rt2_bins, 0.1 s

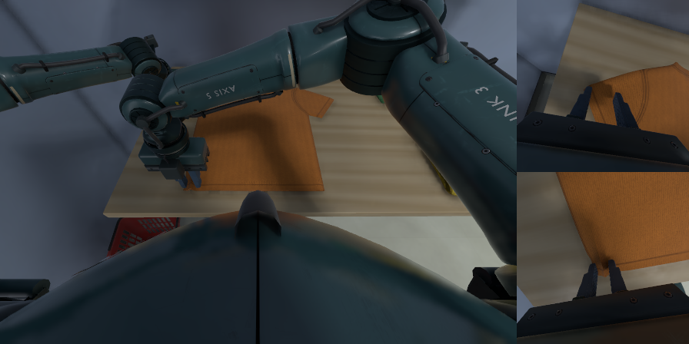R 344 153 794, 0 0 -100, 1 -100 0, 21. L 652 238 810, 61 -1 -80, -1 -100 1, 39. Base. Head 0 55. Camera 101 0 1180, 57 0 -82, 0 -100 0

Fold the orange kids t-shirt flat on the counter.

0 128 127 128 128 128 128 211 128 128 128 128 128 128 164 128 128 128 128 128
